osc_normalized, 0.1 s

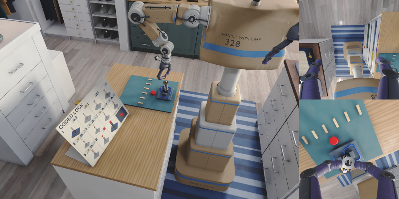R -12 -420 141, -3 -6 -100, -86 51 0, 24, tips 0 -22 130, 0 18 131. L 396 83 616, 1 0 -100, 0 -100 0, 126, tips 0 75 146, 0 -74 147. Base. Camera 1119 -258 1062, -69 -16 -70, -22 98 -1

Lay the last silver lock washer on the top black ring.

[0.034, 0.032, -0.004, 0.021, -0.008, 0.001, 0.65, 0.000, 0.000, 0.000, 0.000, 0.000, 0.000, 0.000, -0.002, 0.000, 0.000, 0.000, 0.000, -1.00, 0.000, 0.000, 0.000, 0.000, 0.000, 0.000, 0.000, 0.000, 0.000]
